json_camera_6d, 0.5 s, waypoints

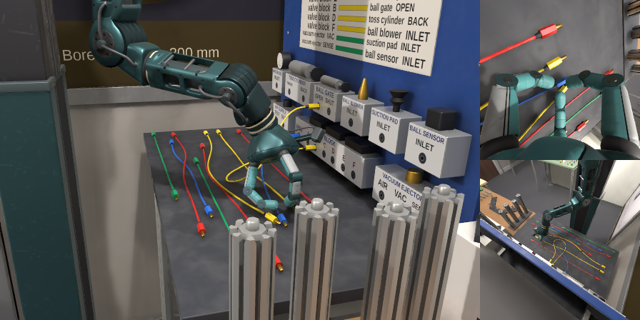R 84 88 801, 21 96 -17, -61 -1 -79, 22, tips 0 -19 137, 16 10 136, -17 10 136. Base. Camera 375, 1 -94 -34
{"arm": {"position": [0.084, 0.088, 0.801], "rotation": [0.765, -0.269, -0.585, -0.608, -0.005, -0.794], "gripper": 0.022, "thumb": [0.000, -0.019, 0.137], "index": [0.016, 0.010, 0.136], "middle": [-0.017, 0.010, 0.136]}, "base": [0.000, 0.000, 0.000]}

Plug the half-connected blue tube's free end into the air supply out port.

{"arm": {"position": [0.081, 0.110, 0.809], "rotation": [0.768, -0.272, -0.580, -0.603, -0.004, -0.798], "gripper": 0.012, "thumb": [0.000, -0.014, 0.137], "index": [0.012, 0.007, 0.136], "middle": [-0.013, 0.007, 0.137]}, "base": [0.000, 0.000, 0.000]}
